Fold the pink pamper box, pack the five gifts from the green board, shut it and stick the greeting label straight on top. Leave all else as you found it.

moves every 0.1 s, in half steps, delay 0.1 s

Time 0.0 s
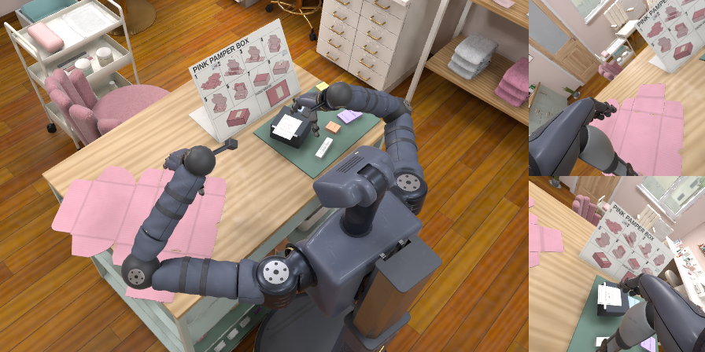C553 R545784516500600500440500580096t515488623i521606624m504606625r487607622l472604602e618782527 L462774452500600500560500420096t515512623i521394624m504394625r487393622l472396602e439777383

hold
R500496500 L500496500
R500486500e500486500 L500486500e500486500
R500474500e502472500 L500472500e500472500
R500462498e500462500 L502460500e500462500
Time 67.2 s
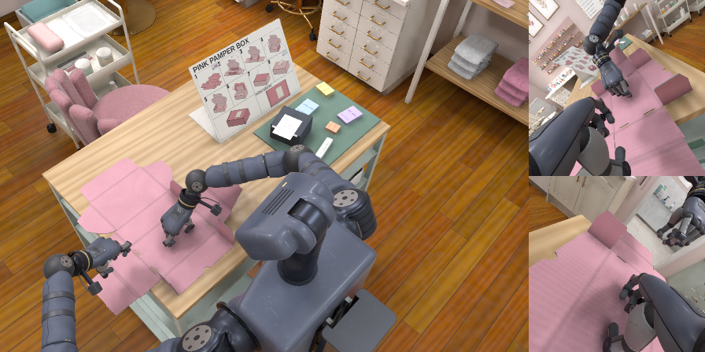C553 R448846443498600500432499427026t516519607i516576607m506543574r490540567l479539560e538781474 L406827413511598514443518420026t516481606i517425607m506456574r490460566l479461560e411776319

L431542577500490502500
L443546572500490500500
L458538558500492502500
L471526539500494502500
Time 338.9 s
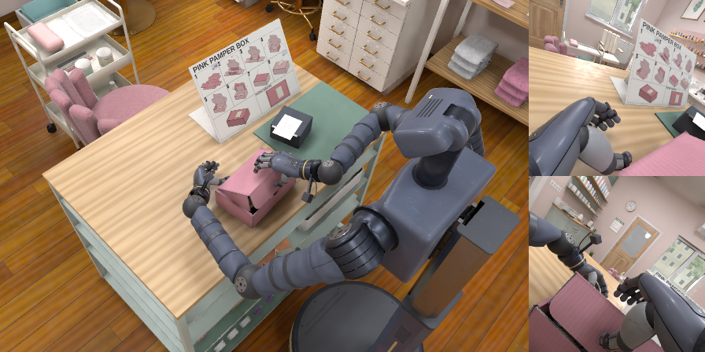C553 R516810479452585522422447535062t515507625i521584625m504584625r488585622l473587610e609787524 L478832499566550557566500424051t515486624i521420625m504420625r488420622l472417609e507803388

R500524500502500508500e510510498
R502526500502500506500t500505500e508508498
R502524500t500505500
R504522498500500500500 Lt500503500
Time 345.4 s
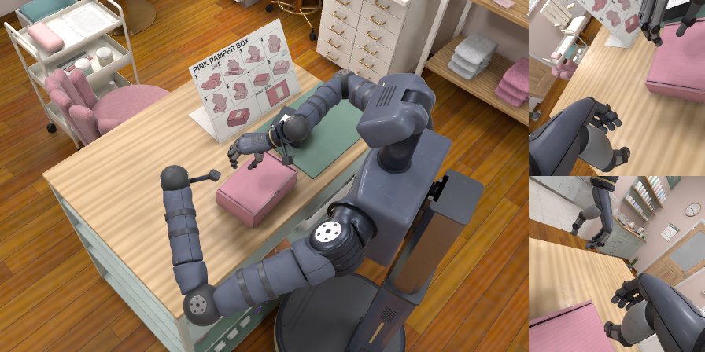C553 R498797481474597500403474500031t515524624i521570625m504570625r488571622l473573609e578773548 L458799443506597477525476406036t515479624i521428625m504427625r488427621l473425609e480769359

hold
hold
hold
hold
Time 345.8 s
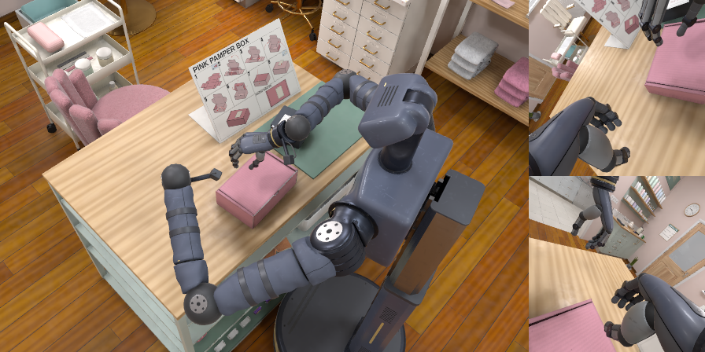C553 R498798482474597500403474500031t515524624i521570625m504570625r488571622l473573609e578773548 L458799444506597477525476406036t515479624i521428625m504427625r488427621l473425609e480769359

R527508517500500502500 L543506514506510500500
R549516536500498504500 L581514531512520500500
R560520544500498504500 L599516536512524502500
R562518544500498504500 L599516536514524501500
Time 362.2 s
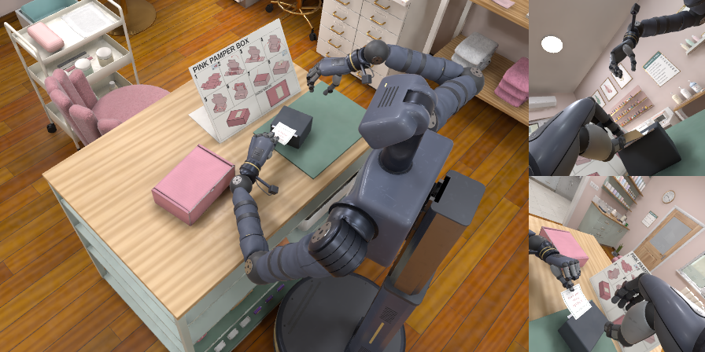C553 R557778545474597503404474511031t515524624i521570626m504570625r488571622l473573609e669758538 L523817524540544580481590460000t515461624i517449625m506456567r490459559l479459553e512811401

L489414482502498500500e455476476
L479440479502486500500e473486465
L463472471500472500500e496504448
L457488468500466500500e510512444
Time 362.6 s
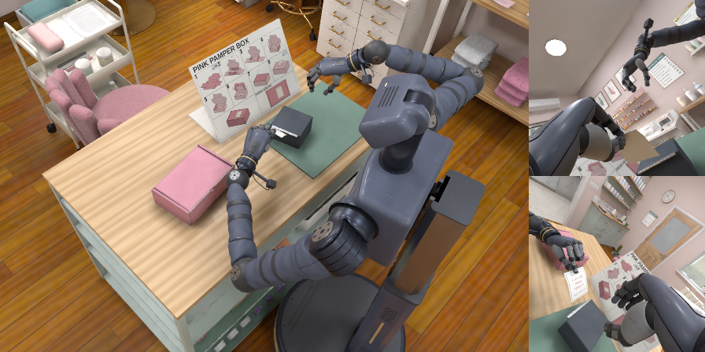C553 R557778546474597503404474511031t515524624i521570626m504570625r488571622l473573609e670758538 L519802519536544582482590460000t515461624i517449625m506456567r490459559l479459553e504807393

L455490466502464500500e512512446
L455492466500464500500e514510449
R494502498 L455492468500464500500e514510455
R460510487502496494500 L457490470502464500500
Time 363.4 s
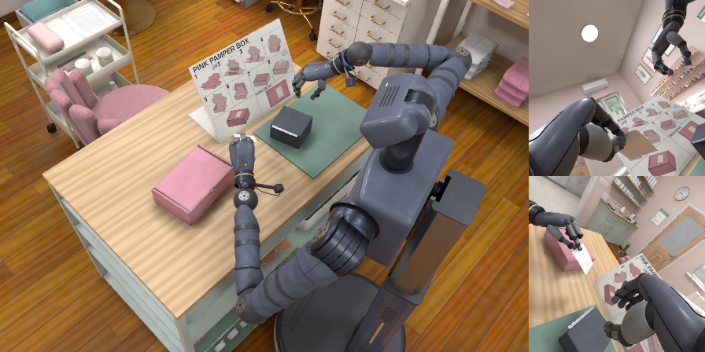C553 R543781541482598502402482504031t515524624i521570626m504570625r488571622l473573609e655745551 L497797505488544589506590456000t515461624i517449625m506456567r490459559l479459553e509811373

R407524469501490486500e365424539 L457498470500464500500
R407524469501488486500e363436525 L459502469500464500500e544524494
R405524469501488486500 L457506472500464500500e550528502
R405522469501490486500 L455508472500464500500e546524506
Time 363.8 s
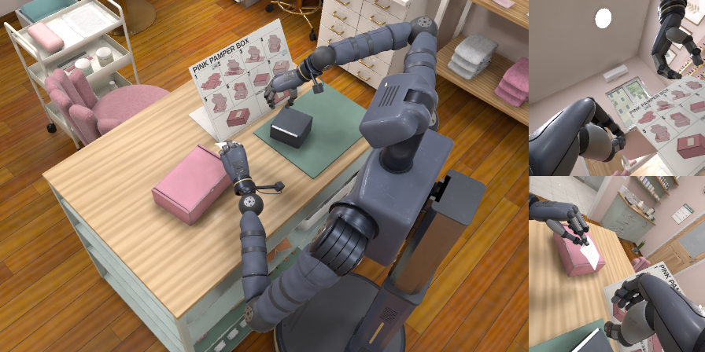C553 R520788534496600502400496494031t515524624i521570626m504570625r488571622l473573609e617725560 L485798497462544581519590460000t515461624i517449625m506456567r490459559l479459553e518816370

R405524469501490486500 L455510472500464500500e544522510
R405524469501488486500 L455514472500464500500e547522516
R405524471501488486500 L455514472500464502500e545520520
R405524471501488486500 L455514472500464502500e541516525
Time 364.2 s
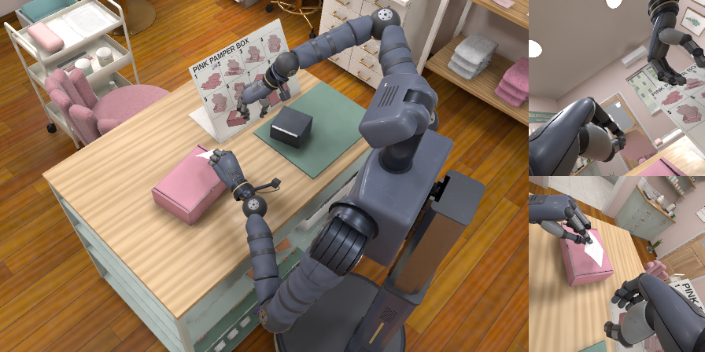C553 R502793528506600503401506487031t515524624i521570626m504570625r488571622l473573609e595722558 L475800491444544570528590466000t515461624i517449625m506456567r490459559l479459553e525819372

R407524469501490486500 L457514474500464500500e535514527
R407524469501490486500 L465512479500472500500
R409524471501488486500 L476506487500480500500
R427518477502490490500 L488504492
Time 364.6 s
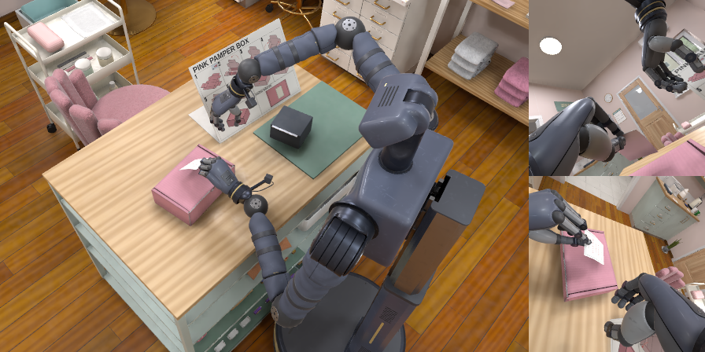C553 R479799520519598505405520477031t515524624i521570626m504570625r488571622l473573609e564728544 L465803484427544552536590474000t515461624i517449625m506456567r490459559l479459553e533822378

R451512484502494494500
R478506493 L502498500
hold
hold
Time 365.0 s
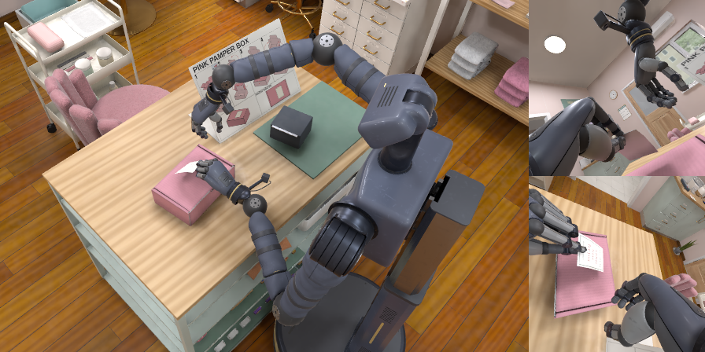C553 R470801517524597507407525473031t515524624i521570626m504570625r488571622l473573609e556731539 L464803483426544550537590475000t515461624i517449625m506456567r490459559l479459553e533822378

hold
L498504502506496498500
L496508504510494494500e500500510
L496510506510496492500e490496506
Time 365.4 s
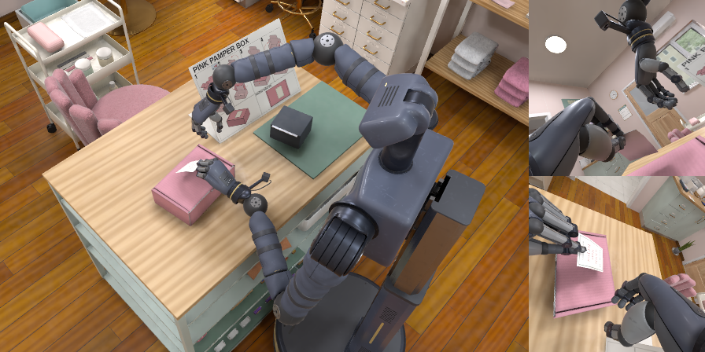C553 R470801517523597507407524474031t515524624i521570626m504570625r488571622l473573609e557731539 L464804484426544550538590479000t515461624i517449625m506456567r490459559l479459553e534823380

L494508506510496494500e490498506
R500500500 L494508504510494494500e492500510
L494508504510494492500e492498508
L496506504508496494500e490496506
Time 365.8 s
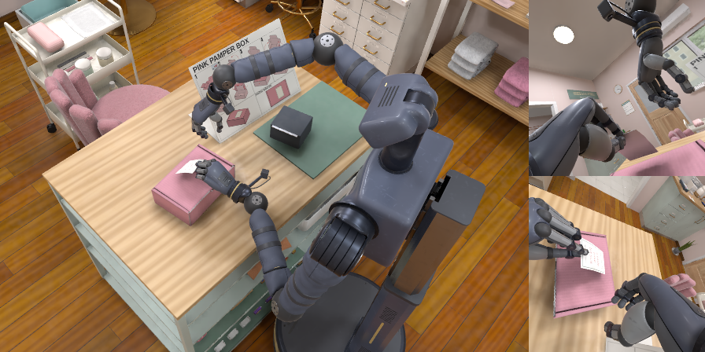C553 R470801517523597507407524474031t515524624i521570626m504570625r488571622l473573609e557731539 L463805485426544551543589486000t515461624i517449625m506456567r490459559l479459553e532822381

L498504502504498496500
hold
hold
R489506484t500497500i500503500m500503500r500502500l500502500 L500508500502500500500
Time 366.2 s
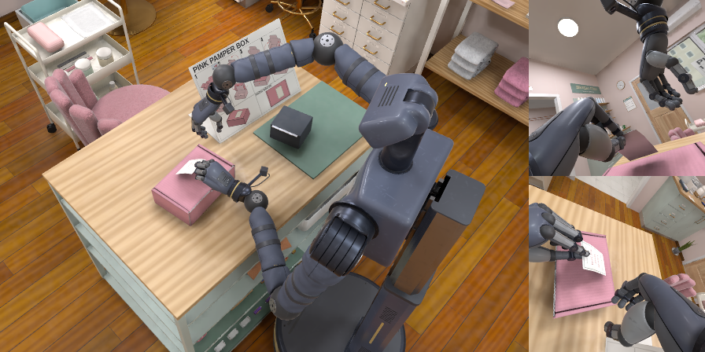C553 R470801517523597507407524474031t515524624i521570626m504570625r488571622l473573609e557731539 L462806486427545551547588490000t515461624i517449625m506456567r490459559l479459553e531822382

R479514471 L500516500
R475518465t500498500l500502500 L500516500500500500500
R475516465 L500514500e494498496
R477516465 L504514498
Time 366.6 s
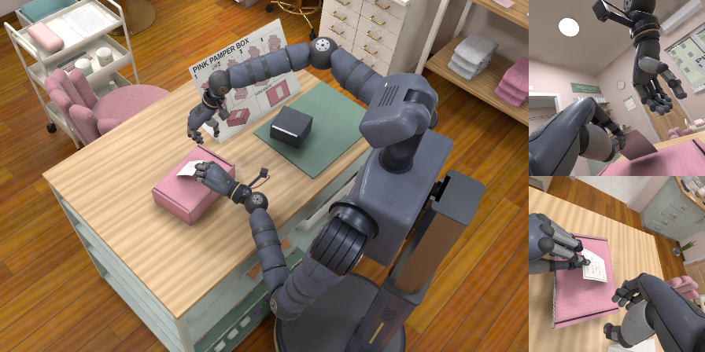C553 R466804511523597507407524474036t515521624i521573626m504572626r488573622l473575609e551734534 L462809486427544551547588491000t515461624i517449625m506456567r490459559l479459553e531822381

R477518467e473508469 L506514494
R477518467 L512522492
R477518467 L514528491
R479522467 L512530492
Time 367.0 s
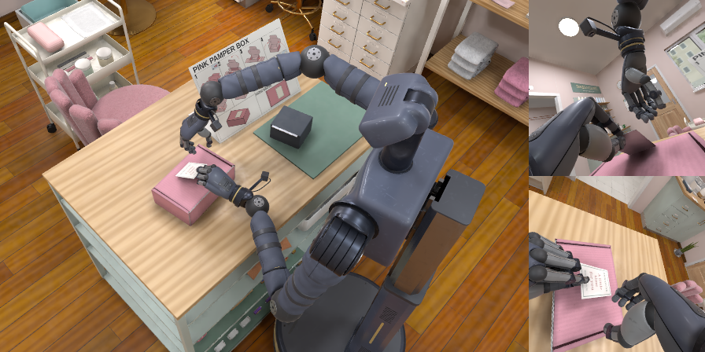C553 R461808505523597507407524474037t515521624i521573626m504572626r488573622l473575609e547736529 L463813485427544552546588490000t515461624i517449625m506456567r490459559l479459553e532822380

R479524469 L510528494
R481528473 L508524496
R485532477 L504520498
R489528484 L502510498
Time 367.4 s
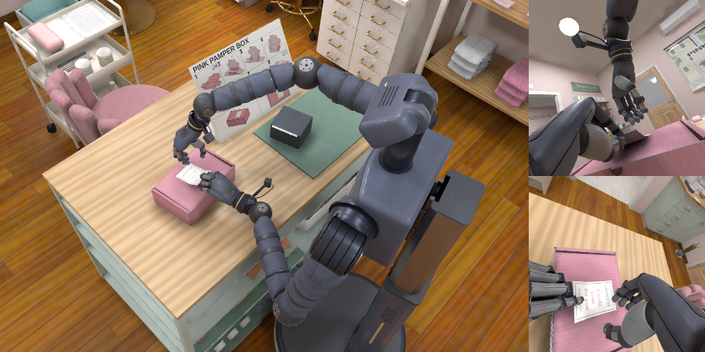C553 R457813498523597507407524474037t515521624i521573626m504572626r488573622l473575609e542740522 L466819483427544552546588491000t515461624i517449625m506456567r490459559l479459553e533822378

R494522490
R498518496
R500518498 L500500500
R500512500
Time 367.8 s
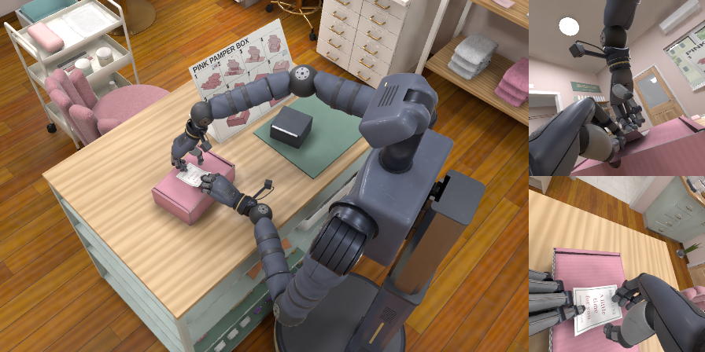C553 R455819495523597507407524474037t515521624i521573626m504572626r488573622l473575609e540745519 L466820483427544552546588490000t515461624i517449625m506456567r490459559l479459553e534822378

R500504500
hold
hold
R500502500
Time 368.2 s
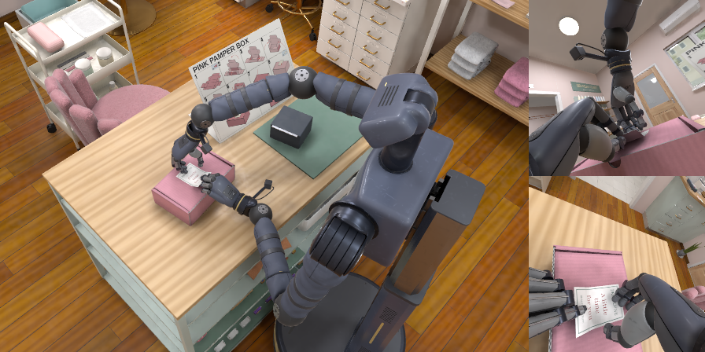C553 R455820495523597507407524474037t515521624i521573626m504572626r488573622l473575609e540746519 L466820483427544551546588490000t515461624i517449625m506456567r490459559l479459553e534822378

R500504500
R500506498
R502506500
R502508500
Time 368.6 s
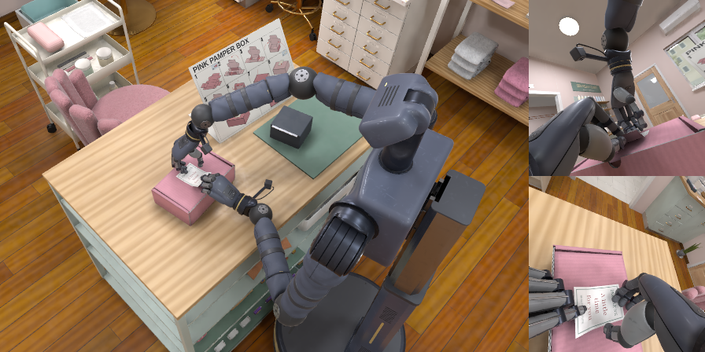C553 R455821495523597507406524474036t515521624i521572625m504572626r488573622l473575609e540746518 L466820483427544551546588490000t515461624i517449625m506456567r490459559l479459553e534822378

R502510500i500501500
R502512500
hold
R504512500
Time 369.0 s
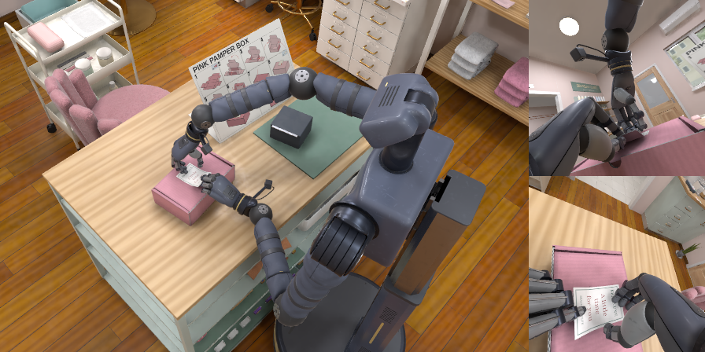C553 R454821495522597507406523474035t515521624i521571625m504571625r488573622l473575609e540746518 L466820483427544552546588490000t515461624i517449625m506456567r490459559l479459553e534822378

Ri500503500
Ri500503501m499502500
Ri500504501
hold
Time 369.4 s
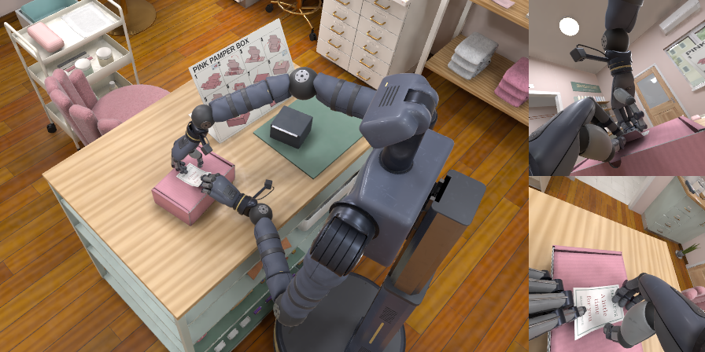C553 R454821495522597507406523474035t515521624i521571625m504571625r488573622l473575609e540746519 L466820483427544551546588490000t515461624i517449625m506456567r490459559l479459553e534822378

Rm500502501
Ri501505501
Lt500497499i500502499
R504514500 Lt501500500i500501500
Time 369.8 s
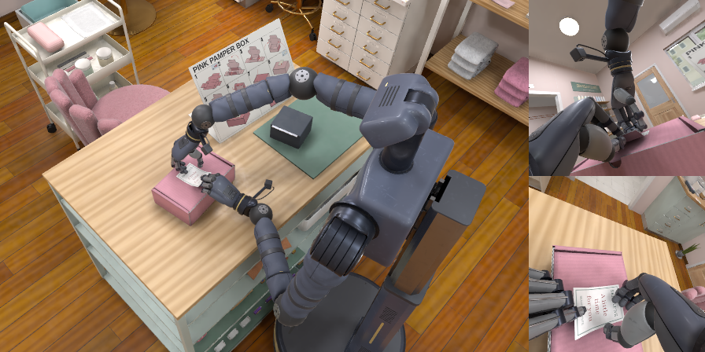C553 R454821495522597507406523474036t515521624i521571625m504572625r488573622l473575609e540746519 L466820483427544551546588490000t515461624i517450625m506456567r490459559l479459553e534822378

Lt500502500i500498500
Ri501506501m500502501 Lt500503500i500497500
Lt500504500i499496500
R504514500500500496500 Lt500509500i498489500m500500502r500500502l500500501
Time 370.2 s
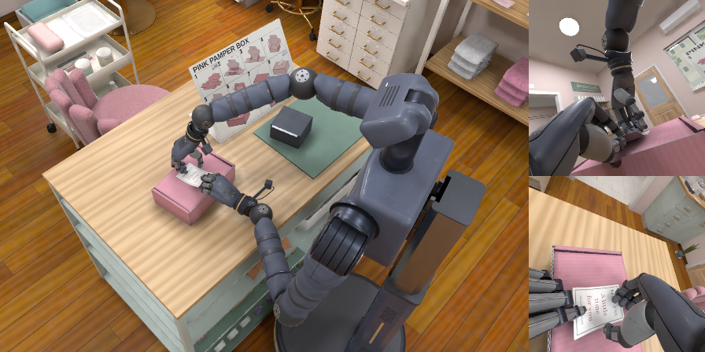C553 R454821495522597507406523474036t515521624i521571625m504572625r488573622l473575609e540746519 L466820483427544552546588491000t515463624i517448625m506456567r490459559l479459553e534822378

Ri500506502 Lt501510500m500501503r500500503l500501504
Ri500507502m500502501 Lt501510500m500501504r500500504
Lm500501504l501501504
Lt502506501m500500502r500500502
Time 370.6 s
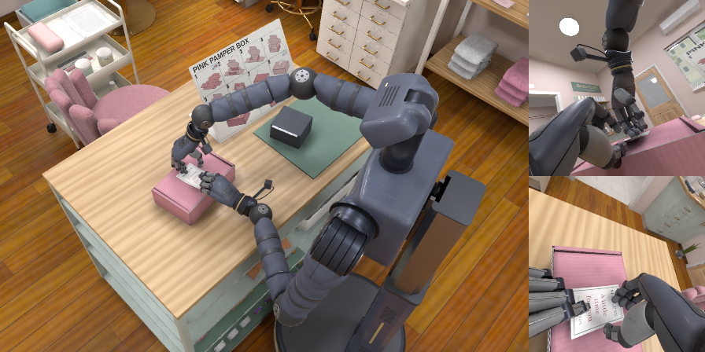C553 R454821495522597506406523474036t515521624i521571625m504573625r488573622l473575609e540746519 L466820483426544551546588491009t514471623i515438625m506457570r490459562l478460557e533822378

R502514500 Li500499500m500500502r500500502
Ri500508501 Lt502506501m500499502l500500501
Lt502506501r500500502
Ri500509501 Lr500501501
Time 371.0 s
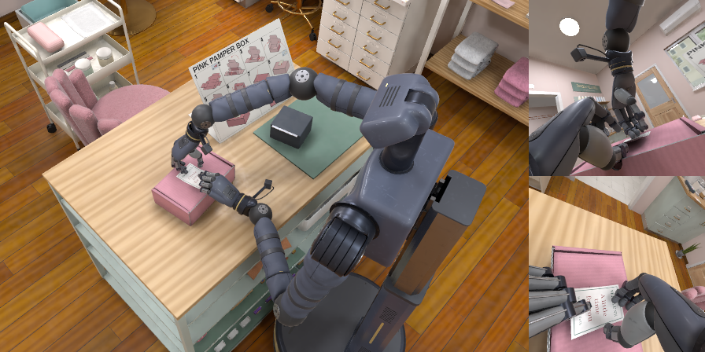C553 R454821495522597506406523474036t515521624i521571626m504573625r488573622l473575609e540746518 L466820483426544551546588491011t515473624i515437625m506456574r490459565l479460559e533822378

Lr500501501
R502512500i501510500
Lt502505501
L504504500t501503502i499499500
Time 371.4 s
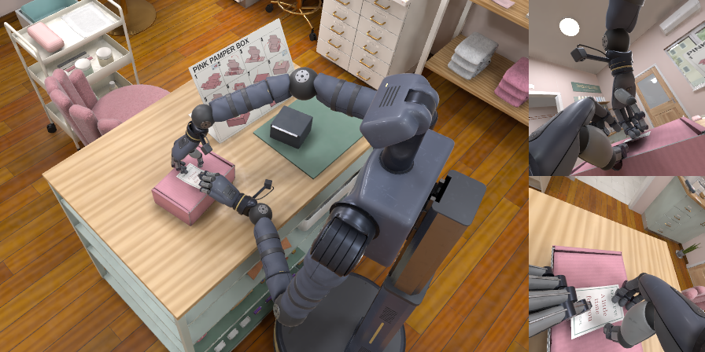C553 R455821495522597506406523474037t515521624i521572625m504573625r488573622l473575609e540746518 L466820483426544551546588491012t515473624i515437625m506456574r490460566l478460559e533822378

Ri500509501 L508502498t502502502i500499500
Rm500501501 L514500493t501502501
L520498487
L531498479
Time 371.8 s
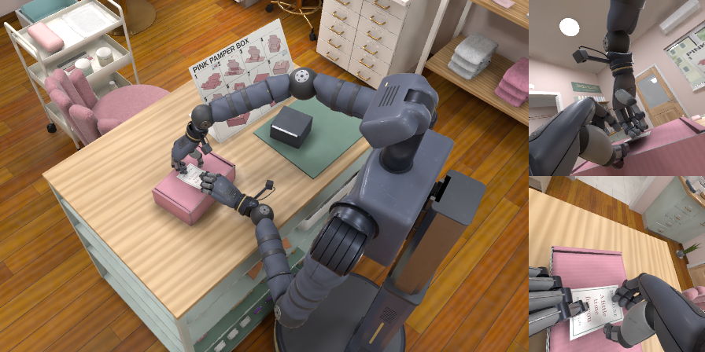C553 R455821495522597506406523474036t515521624i521572625m504572625r488573622l473575609e540746518 L467819482426544551546588490012t516473625i515436625m506456574r490460566l478460559e534822377

L543498472t500501500
Rm500503501 L547504470494504502500t500500499
L539514473486508509500t499498499
L531526477482510513500t499497499
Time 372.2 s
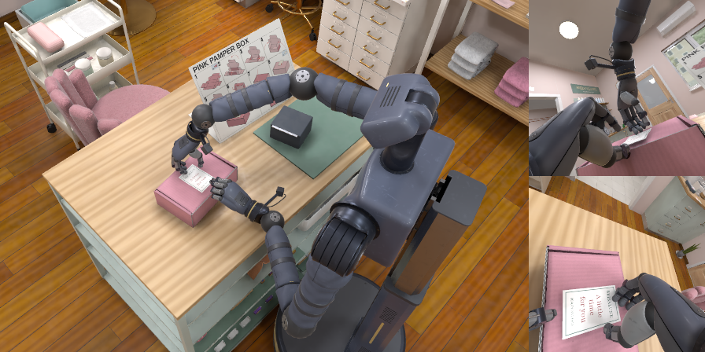C553 R455821495522597506406523474037t515521624i521574625m504573626r488573622l473575609e540746518 L478820475427545551543589485012t516473625i516436625m506456574r490460566l478460559e540822367

L525534483484508513500
R502514502 L512538492488506508500
L492542504
Ri499507502 L479534515e479500515
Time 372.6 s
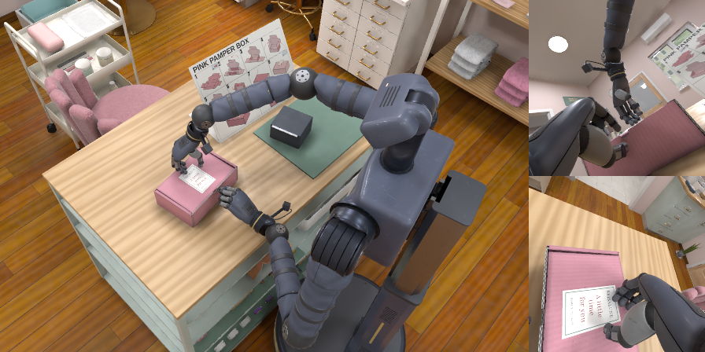C553 R455821495522597506406523474037t515521624i521574625m504573626r488573622l473575609e540746519 L480828473426544551536590475010t515471624i516436625m506456574r490460566l478460559e539821363

R500516502 L477520517500500500500
L482510511
Ri500507501
Rm500499499 Li499497501
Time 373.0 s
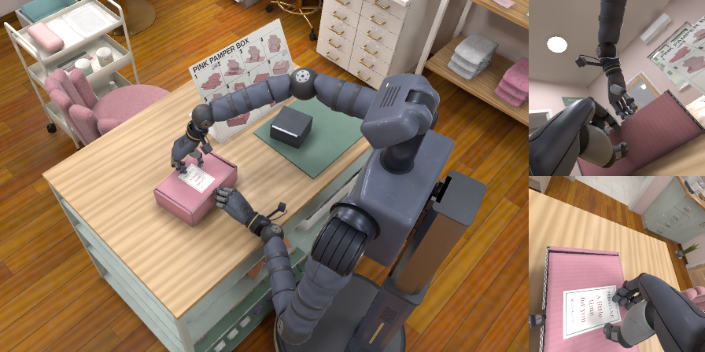C553 R455820495522597506406523474038t515521624i520574626m504574626r488573622l473575609e540746519 L478830475426543551536590475009t515471624i516438625m506456574r490460566l478460559e536821365

Ri501506500
Li499496501
R504516500m500499500 Li499496501
R506514498i501505500
R508512494 Li499495501
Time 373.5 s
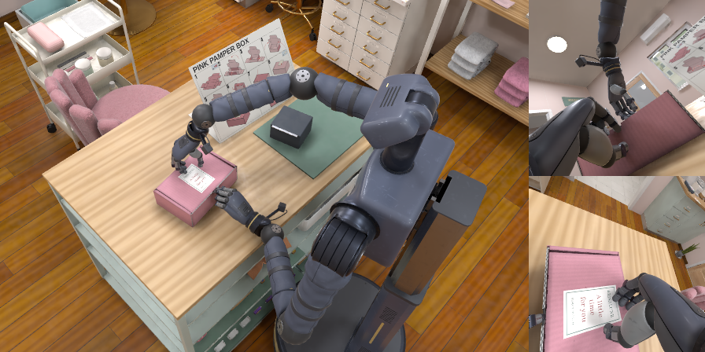C553 R455820495522597506406523474038t515521624i520575626m504573625r488573622l473575609e540746519 L478830475426543551536590475009t515471624i515437625m506456574r490460566l478460559e536821365

R510512492i501503501
R512512492i501502501 Li499494501
R514510491i501501501
R516512489i502500500
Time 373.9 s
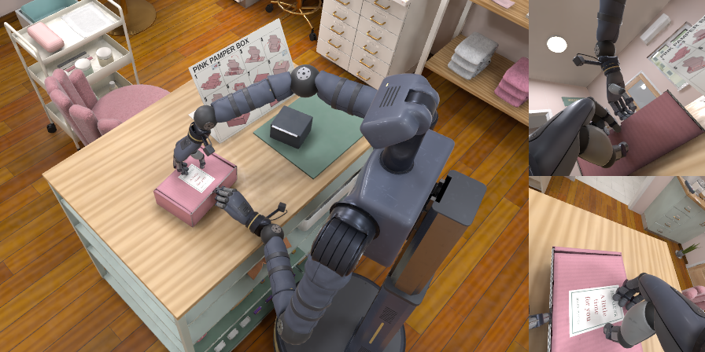C553 R457820494522597506406523474038t515521624i520576626m504572625r488573622l473575609e541745520 L478830475426543551536590475009t515471624i515437625m506456574r490460566l478460559e536821365

R518510489i502499500 Li499494502
R520510487i501499500 Li499494502
R520508487
R524508487i500499500 Li499494501
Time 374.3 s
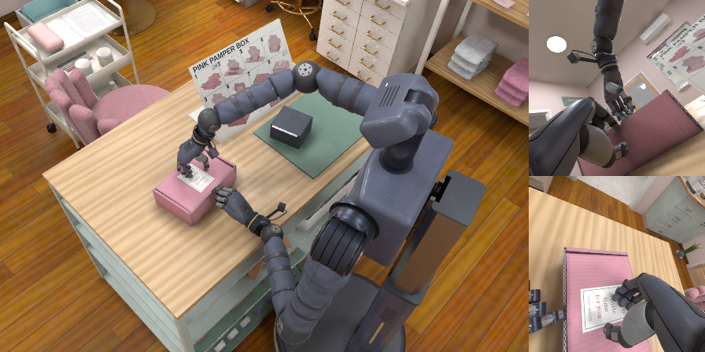C553 R460821491522597506406523474037t515521624i522574626m504572625r488573622l473575609e542743522 L478831475426544551536590475010t515471624i515436626m506456574r490460566l478460559e536821365

R523508485
R523508485
R525506485
R525506485 Li499496500
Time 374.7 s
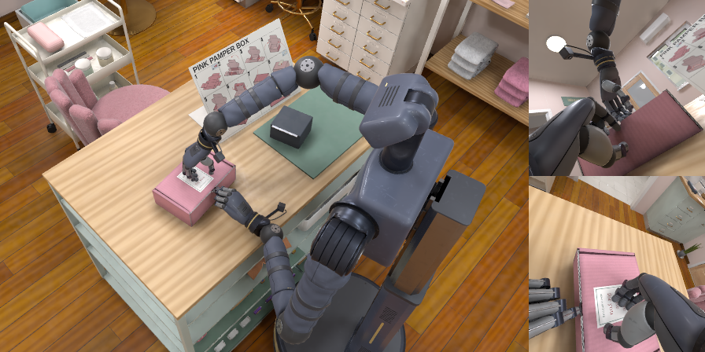C553 R466821488522597507406523474036t515521624i522573625m504572625r488573622l473575609e544740525 L477831475426544551536590475011t515471624i515434626m506456574r490460566l478460559e536821365

R521508485i500500501
R520506487
R518506489
R514506493i500501500 Li499497501
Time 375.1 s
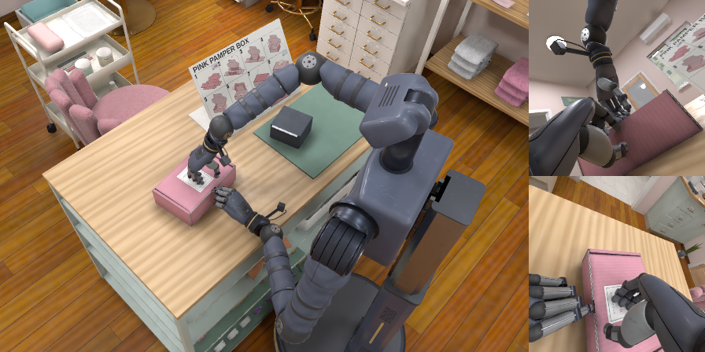C553 R469821485522597507406523474036t515521624i521572626m504572625r488573622l473575609e545739527 L477831475426544551536590475011t515471624i515434625m506456574r490460566l478460559e536821365

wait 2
Ri500501500 Li499497500
hold
R502506500
Li499498500
R502508500
Li499498501
R502510500i500502500
hold
Li499498500
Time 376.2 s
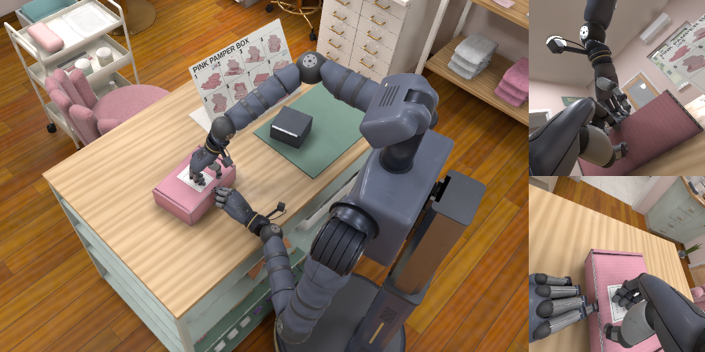C553 R470821484522597506406523474036t515521624i521572625m504572625r488573622l473575609e545739527 L477831475426544551536590475011t515471624i515435626m506456574r490460566l478460559e536821365

R502510502
R502512502m500501500
Ri500503501
hold
Ri500504501
Li500499500
Ri500505501
Rm500502501
R508490508t500492500i500515501m499511501r500509500l500509500 L498484488t500509500i500489500
R517452521t500487500i500522500m499518500r500513500l500513500 L499452464t500518500i500478499
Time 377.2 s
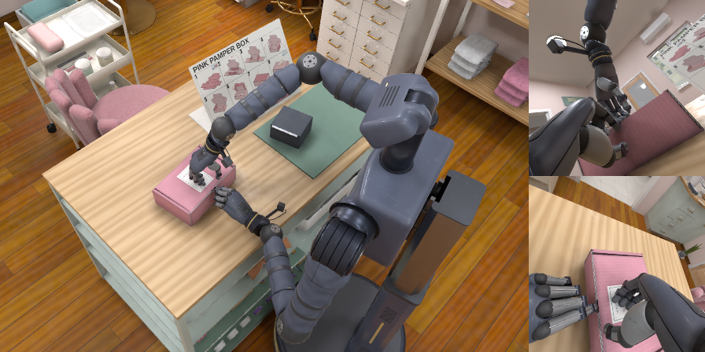C553 R471821485523597506407524474041t515520624i521576626m504575626r488575622l473577609e546738528 L477829474426544551536590475014t515473624i515432625m506456574r490460566l478460559e536821364

R523426539i500516499m500513500 L490432444t500519500i500481500
R534426555i500503500m500504500l500505500e548450546 L472428435t500513500i500490500
R542440564i500496500 L456432434
R545452572i500495500m500498500 L448434436
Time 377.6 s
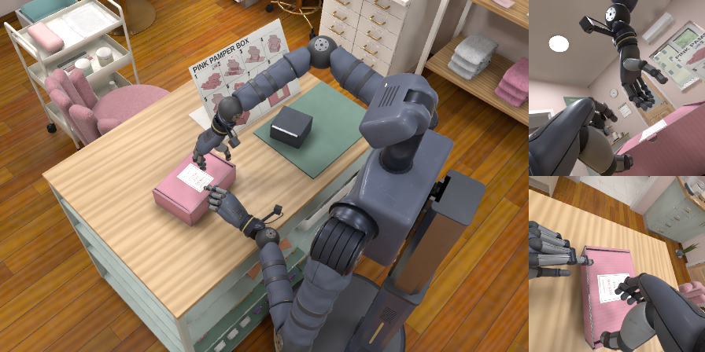C553 R476807494523597507406524474065t515508624i521590625m504587626r488585622l473588609e552731535 L473816462426544551537590475041t515491624i515414625m506456574r490460566l478460559e535817354

R545460576 L446436436
R547460578 L448436436e458448440
R549462578 L456444442
R547462578e569484537 L466456457
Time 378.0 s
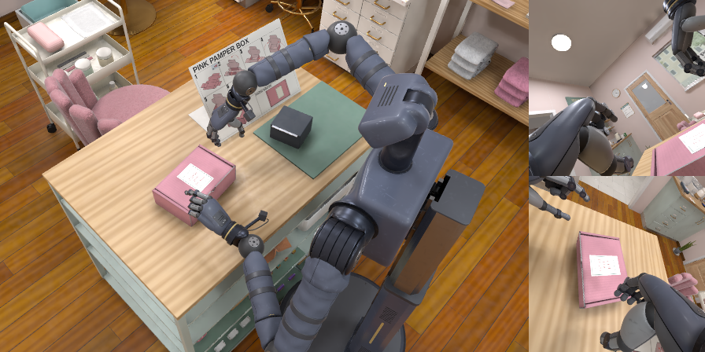C553 R487798511523597507406524474063t515508624i521586625m504586626r488585622l473588609e567726546 L461802448426544551536590475042t515492624i515414625m506456574r490460566l478460559e527808340

R541468569e557486528 L479474475
R530476551
R519486529
hold
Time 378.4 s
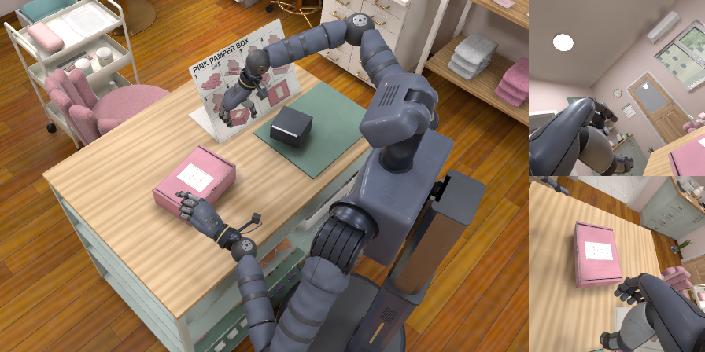C553 R495792524523597506406524474063t515508624i521586625m504586626r488585622l473588609e579724553 L457797443426544551536590475042t515492624i515414625m506456574r490460566l478460559e523801335

hold
hold
hold
R500500502 L500500500
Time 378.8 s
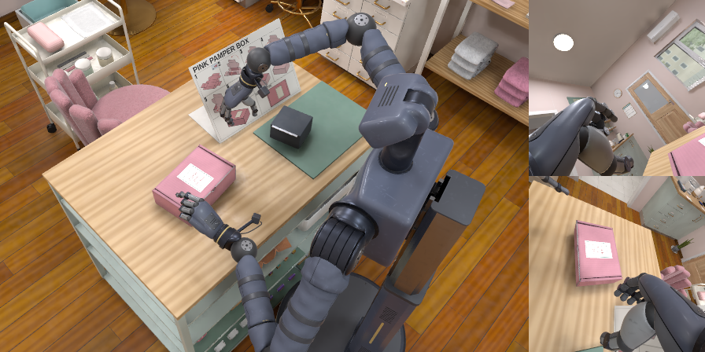C553 R495791525523597507407524474063t515508624i521586625m504586626r488585622l473588609e581724553 L457797443426544551536590475042t515492624i515414625m506456574r490460566l478460559e523801335

hold
hold
hold
hold
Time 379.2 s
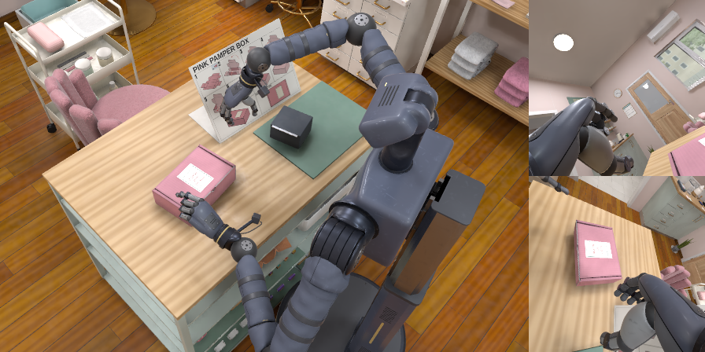C553 R495791525523597507407524474063t515508624i521586625m504586626r488585622l473588609e581724553 L457797443426544551536590475042t515492624i515414625m506456574r490460566l478460559e523801335

hold
hold
hold
hold
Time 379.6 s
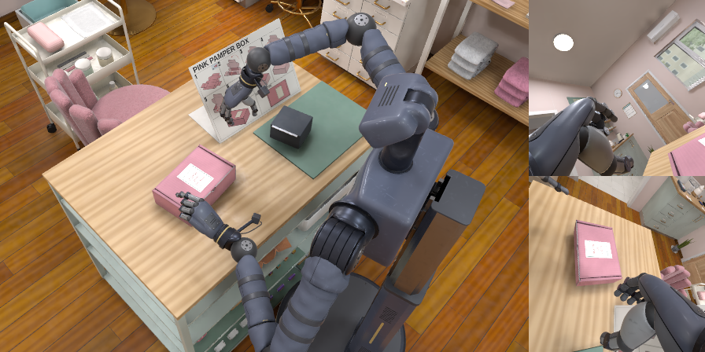C553 R495791525523597507407524474063t515508624i521586625m504586626r488585622l473588609e581724553 L457797443426544551536590475042t515492624i515414625m506456574r490460566l478460559e523801335

done
